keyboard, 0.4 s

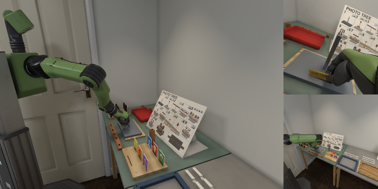R -146 492 968, -2 97 24, 97 -5 26, 0, tips 15 40 124, 24 52 126, 6 54 125, -10 38 59. Base. Camera 558, -1 28 96, 100 3 0

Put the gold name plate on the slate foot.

> d1 f7 s1 i1 j1
